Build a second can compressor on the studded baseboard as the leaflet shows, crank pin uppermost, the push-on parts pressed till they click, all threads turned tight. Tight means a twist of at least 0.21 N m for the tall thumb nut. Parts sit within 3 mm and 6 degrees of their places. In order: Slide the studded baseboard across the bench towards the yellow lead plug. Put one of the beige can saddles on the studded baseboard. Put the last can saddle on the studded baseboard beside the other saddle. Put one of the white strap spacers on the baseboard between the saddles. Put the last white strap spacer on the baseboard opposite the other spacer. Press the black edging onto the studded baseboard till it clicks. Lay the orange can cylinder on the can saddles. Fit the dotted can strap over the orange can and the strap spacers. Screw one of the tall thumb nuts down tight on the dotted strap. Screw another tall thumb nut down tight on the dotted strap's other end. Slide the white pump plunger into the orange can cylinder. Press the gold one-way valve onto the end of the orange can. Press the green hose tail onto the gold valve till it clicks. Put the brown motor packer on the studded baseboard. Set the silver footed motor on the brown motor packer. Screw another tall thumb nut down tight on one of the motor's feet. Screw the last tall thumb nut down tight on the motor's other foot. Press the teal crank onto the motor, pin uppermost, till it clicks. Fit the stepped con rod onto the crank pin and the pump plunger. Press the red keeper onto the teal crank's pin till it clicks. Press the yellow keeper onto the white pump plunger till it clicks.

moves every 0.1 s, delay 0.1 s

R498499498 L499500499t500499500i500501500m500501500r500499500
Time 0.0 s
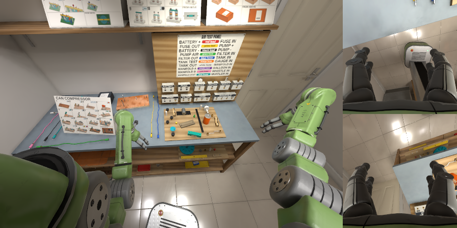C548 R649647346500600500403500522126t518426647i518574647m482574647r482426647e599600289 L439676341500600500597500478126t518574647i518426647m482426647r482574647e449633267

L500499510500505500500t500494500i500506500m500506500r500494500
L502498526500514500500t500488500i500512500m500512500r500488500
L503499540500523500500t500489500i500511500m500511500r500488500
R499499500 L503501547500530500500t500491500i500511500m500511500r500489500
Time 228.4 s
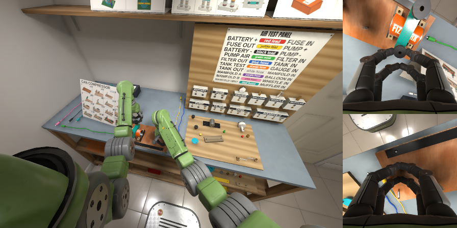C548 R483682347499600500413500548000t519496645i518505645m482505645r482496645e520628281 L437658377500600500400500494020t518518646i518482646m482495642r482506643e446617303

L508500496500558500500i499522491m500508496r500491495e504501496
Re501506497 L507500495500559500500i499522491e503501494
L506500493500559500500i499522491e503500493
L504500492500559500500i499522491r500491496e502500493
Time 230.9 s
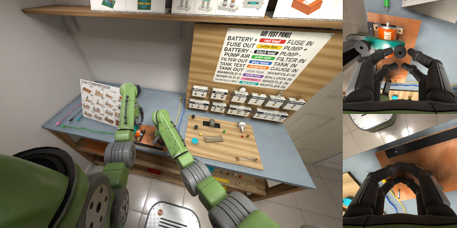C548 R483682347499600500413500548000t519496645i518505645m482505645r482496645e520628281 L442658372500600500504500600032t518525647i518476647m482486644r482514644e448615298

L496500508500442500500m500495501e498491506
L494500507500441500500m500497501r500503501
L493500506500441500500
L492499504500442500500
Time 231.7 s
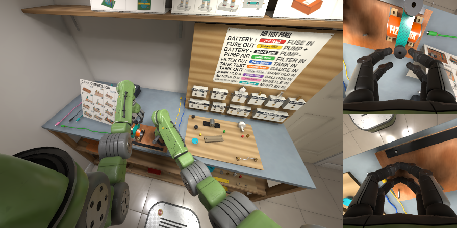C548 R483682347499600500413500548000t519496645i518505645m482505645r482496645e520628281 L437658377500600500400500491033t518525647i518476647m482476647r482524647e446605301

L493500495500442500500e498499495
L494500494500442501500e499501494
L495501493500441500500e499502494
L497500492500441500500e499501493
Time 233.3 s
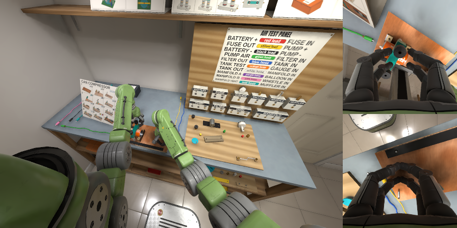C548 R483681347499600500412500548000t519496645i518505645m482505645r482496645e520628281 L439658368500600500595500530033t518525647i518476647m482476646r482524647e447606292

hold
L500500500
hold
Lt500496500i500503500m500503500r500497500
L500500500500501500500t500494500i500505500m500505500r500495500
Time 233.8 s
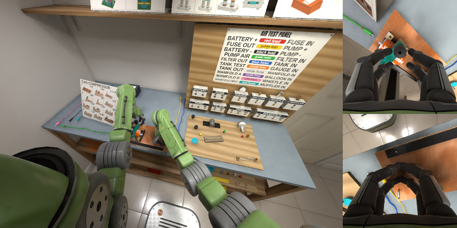C548 R483682347499600500413500548000t519496645i518505645m482505645r482496645e520628281 L440658368500600500590500543033t518525647i518476647m482476646r482524647e447606293

L500500500500502500500t500494500i500505500r500495500
L499500500500503500500t500494500i500505500m500505500r500495500
L499500500500505500500t500499499i500501500m500505500r500495500
L498500499500509500500t500494498i500507498m500505499r500495499
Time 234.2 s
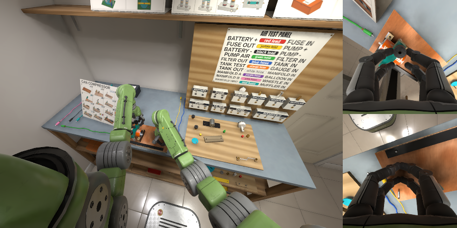C548 R483682347499600500413500548000t519496645i518505645m482505645r482496645e520628281 L439658368500600500591500541024t518519648i518480647m482481646r482519647e447606293

L498501499500514500500t500486495i500518493m500514494r500485494
L496500499500523500500t500479491i500527487m500522488r500477488
L495500499500532500500t500479490i500528487m500520489r500480489
L493500500500544500500t500481492i500525489m500511495r500489495
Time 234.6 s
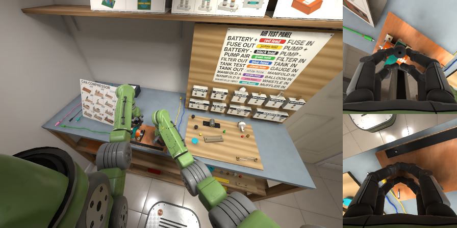C548 R483682347499600500413499548000t519496645i518505645m482505645r482496645e520628281 L439658368500600500598500520020t518518647i518481646m482494642r482506642e447607292

Re501503497 L491500502500553500500t500483493i500524490m500509497r500491496e497511504
Re501502497 L491500503500557500500e496513506
Re501502497 L492500505500558500500i500523490r500492496e496511508
Re501502497 L493500507500559500500t500484493i500522491m500508496e497509509
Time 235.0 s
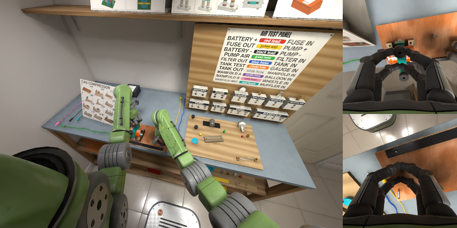C548 R483682348499600500413499548000t519496645i518505645m482505645r482496645e520628281 L435658368500600500587500451020t519517647i518481646m482494642r482505642e446611294

Re501502497 L495500508500558500500t500485494i500521492m500507497r500493497e497509510
Re501502497 L497500509500558500500i500520492m500506497r500494497e498509510
Re501502497 L499500509500559500500e498508511
Re501502497 L501500509500559500500t500486494m500505497r500494497e499508510
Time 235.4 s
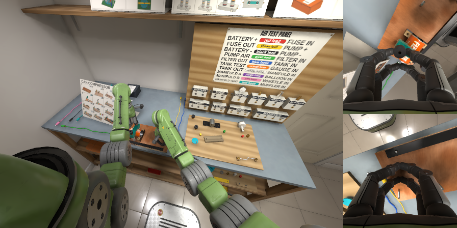C548 R483681348499600500412499548000t519496645i518505645m482505645r482496645e520627281 L433658371500600500520500402020t519518647i518481646m482494642r482506642e444615298

Re501502497 L503500509500559500500i500519492r500495497e500504509
Re501502497 L504500508500558500500e501502507
L506500507500558500500i501520492m500506497r500494497e502500505
L507500505500558500500t499484494i501522491m500507497r500492497e503500504
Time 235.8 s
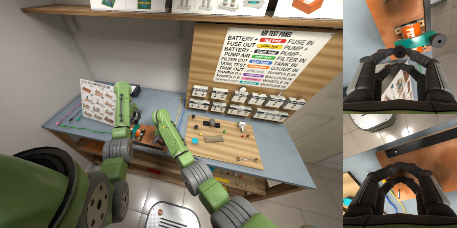C548 R483681347500600500412500548000t519496645i518505645m482505645r482496645e520625280 L434658375500600500439500421020t519517647i518481646m482494642r482506642e444617302

Re501504497 L508500503500559500500t499483493i501523490m500509496r500491496e503501503
L509500502500559500500i501524490e503501501
L509500500500558500500t500484493i501523490m500508496e504500499
L509500498500559500500i501522491r500492497e504500497
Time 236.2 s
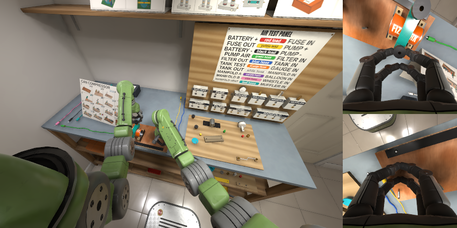C548 R483681347499600500413500548000t519496645i518505645m482505645r482496645e520625280 L437658376500600500400500494020t518517647i518481646m482494642r482506642e446617303

L509500496500559500500e503500496
L507500494500559500500t500485494i501522491m500507497r500493497e503501495
L506500493500558500500e503501494
Re501504498 L504500492500558500500e502500493
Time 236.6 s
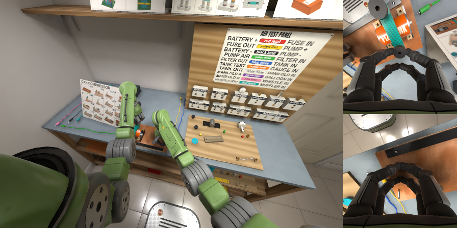C548 R483682347499600500413500548000t519496645i518505645m482505645r482496645e520625280 L441659375500600500430500572020t518517647i518481646m482494642r482506642e447618302

Re501506498 L503500491500559500500t500485494i501521492m500506497r500494497e501499492
L500500491500559500500t500486494i501520492e501499492
L499500491500556500500i501520492
L498500493500544500500r500495497
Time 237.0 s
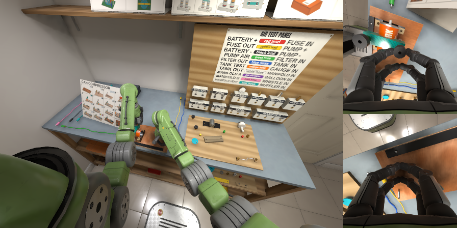C548 R483682347499600500413500548000t519496645i518505645m482505645r482496645e520626280 L442659372500600500509500600020t518518647i518481646m482494642r482506642e448618298

L498500496500530500500i501519492
L499500498499515500500
Lt500485494i501521492m500507497r500493497
Lt500484493i501522491m500508496r500492496
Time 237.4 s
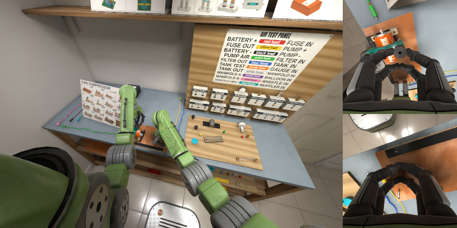C548 R483683347499600500413499548000t519496645i518505645m482505645r482496645e520626280 L441660370500600500553500585020t518518647i518482646m482494642r482506642e448620297

Lt500483493i501522491r500491496
Lt500487495i501517493m500506497r500494497
L500500500500498500500t500496498i500506498m500502499r500498499
L500500500500496500500t500501500i500499500m500499500r500501500
L500500501500492500500t500501500i500499500m500499500r500501500
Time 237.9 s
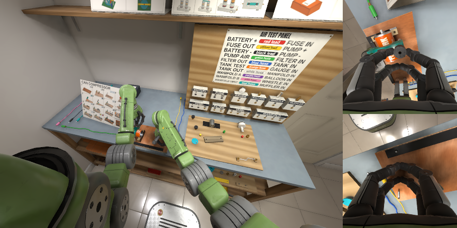C548 R483683347499600500413500548000t519496645i518505645m482505645r482496645e520626280 L441660370500600500553500585021t518518647i518481646m482494642r482506642e448620297

L501500502500486500500t500501500i500498500m500498500r500502500
L501500503500477501500t500502500i500498500m500498500r500502500
L501500505500468500500t500505500i500495500m500492501r500508501
L500500507500456500500m500489503r500511503
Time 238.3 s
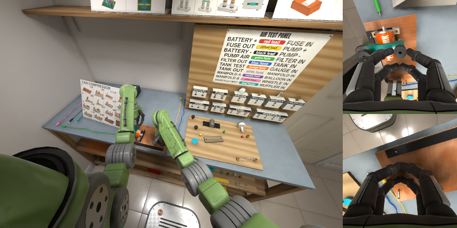C548 R483683347499600500413499548000t519496645i518505645m482505645r482496645e520626280 L442660371500600500534500594026t518521647i518479647m482492642r482508642e448619297

L500500508500446500500i500498500m500489503r500512503
L499499509500442500500t500500499m500491503r500509503
L496499509500442500500
L494500507500442500500t500499500r500503501
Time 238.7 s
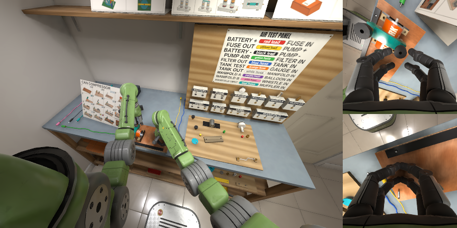C548 R483683347499600500413499548000t519496645i518505645m482505645r482496645e520626280 L442659374500600500462500593034t518525647i518475647m482480645r482520645e448614299

L493500506501441500500m500498501
L493500504501442501500
L492500503500442500500r500501500e497493502
L491500501500441500500
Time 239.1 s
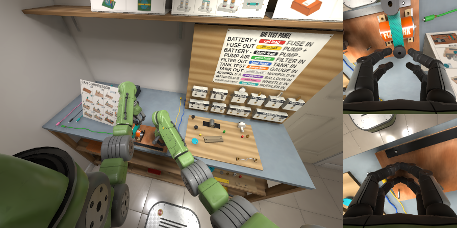C548 R483683347499600500413500548000t519496645i518505645m482505645r482496645e520626280 L439659376500600500405500532033t518524647i518476647m482477647r482523646e447609301

L491500499500441500500
L492500496500442500500
L493501495500442500500
L494501494500442500500e498496495
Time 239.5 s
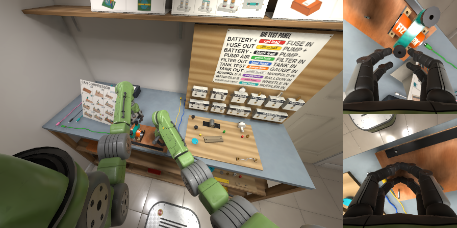C548 R483683347499600500413500548000t519496645i518505645m482505645r482496645e520626280 L435659376500600500414500449032t518524647i518476647m482476647r482524646e445605300

L495500493500441500500e498500494
L497500492500441500500e499504493
L499500491500441500500e500503492
L501500491500441500500e501503492
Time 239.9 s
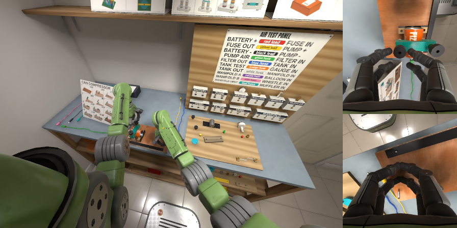C548 R483683347499600500413500548000t519496645i518505645m482505645r482496645e520626280 L433659373500600500481500402032t518524647i518476647m482476647r482524646e445604297

L502500492500441500500e501503492
L504500493500442499500e502504493
L506500494500442499500e502505494
L507500495500442500500e503503495
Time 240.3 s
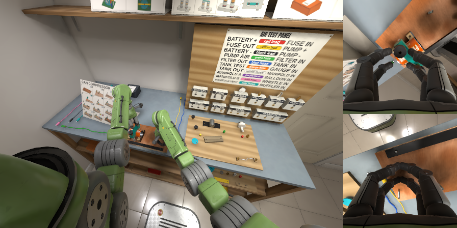C548 R483682347499600500413499548000t519496645i518505645m482505645r482496645e520626281 L434659369500600500562500422032t518524647i518476647m482476647r482524646e445606294

L508501496499441500500e503502496
Re501503497 L509500498500440500500e503503498
L509500500500443500500e503501499
L507500501500455500500e502498500
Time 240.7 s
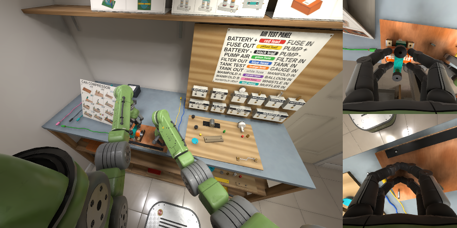C548 R483682347499600500413500548000t519496645i518505645m482505645r482496645e520626281 L437659368500600500600500496032t518524647i518476647m482476647r482524646e447607292

L504500501500470500500
L502500501500485500500
L501500501500495500500
hold
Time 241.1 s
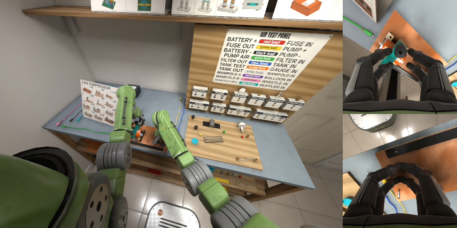C548 R483683348499600500412499548000t519496645i518505645m482505645r482496645e520626281 L439659368500600500591500542032t518524647i518476647m482476647r482524646e447606292

hold
L500500500500501500500t500497500i500503500m500503500r500498500
L500500499500502500500t500495500i500505500m500505500r500496500
L499500499500504500500t500495500i500505500m500505500r500496500
L499500500500505500500t500495500i500505500m500505500r500496500
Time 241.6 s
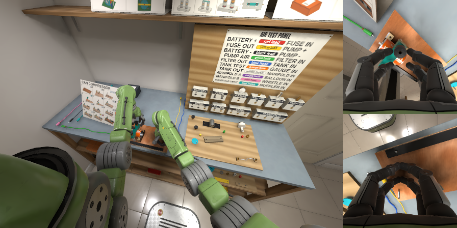C548 R483683347499600500413499548000t519496645i518505645m482505645r482496645e520626280 L439659368500600500591500542028t518521647i518478647m482479647r482522646e447606292

L499501500500508500500t500500499i500505500m500505500r500496500
L498500499500513500500t500500499i500501500r500496500
L496500499500523500500t500494498i500507498m500505498r500495499
L495500500500533500500t500485495i500517493m500515493r500486494
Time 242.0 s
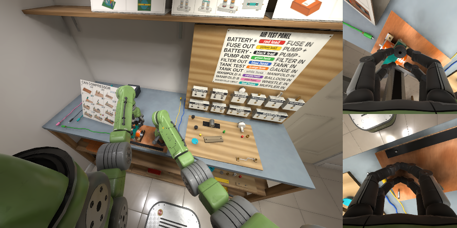C548 R483683347499600500412499548000t519496645i518505645m482505645r482496645e520626280 L439659368500600500595500530024t518521647i518480647m482484647r482518646e447607292

L493501501499544500500t500479492i500527488m500524488r500477489
L491500502499553500500t500479491i500530485m500522488r500478488
Re501503497 L491500503500557500500t500478491m500516492r500484492e496512506
Re501502497 L492500505500559500500t500479492i500528487m500514493r500485493e496514507
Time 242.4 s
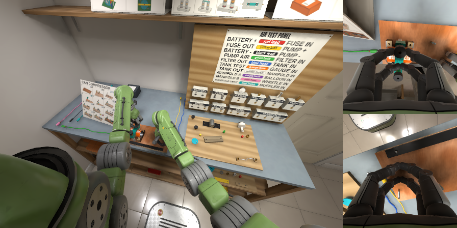C548 R483683348499600500412499548000t519496645i518505645m482505645r482496645e520626281 L436659368500600500595500470020t518518646i518482646m482496641r482507642e446609293

L494500507500559500500t500480492r500486493
L495501508500559500500t500481492i500527488m500513494r500487494
L497501508500558500500t500482493i500525489m500511495r500489495
L499500509500558500500t500483493i500523490m500509495r500490495
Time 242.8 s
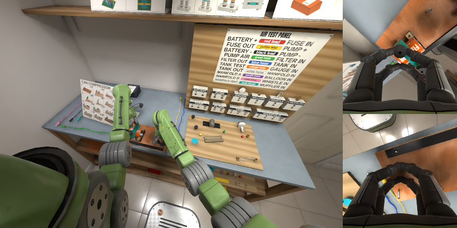C548 R483682348499600500412499548000t519496645i518505645m482505645r482496645e520625280 L433659371500600500540500408020t518518647i518482646m482496642r482507642e445613297

L501500509500559500500t500485494i500522491m500508496r500492496
Re501503497 L503500509500559500500t500486495i500520492m500507497r500493497e500511510
L505501508500559500500m500506497
L506500507500558500500i500519492r500494497
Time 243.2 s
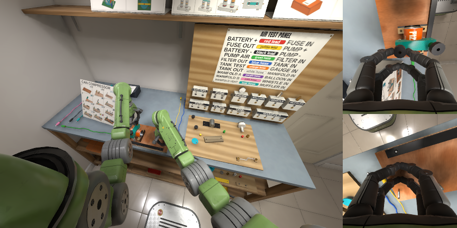C548 R483682347499600500412500548000t519496645i518505645m482505645r482496645e520624280 L434659374500600500457500410020t519518647i518482647m482496642r482507643e444616301

L507500505500558500500t500487495i500519493m500505498e502503504
L508501503501558500500i500518493r500495498e503501502
L509501501500559500500m500504498e504500500
L509501500500559500500t500488496e504501500
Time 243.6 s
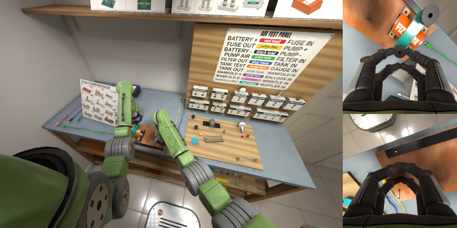C548 R483682347499600500413500548000t519496645i518505645m482505645r482496645e520624280 L436659376500600500404500473020t519518647i518481647m482495643r482507643e445618303

L509501498500559500500r500495498e503501498
L508500496500558500500i500517493e503501496
L507501494500558500500e503500494
L506501493500558500500e502500493
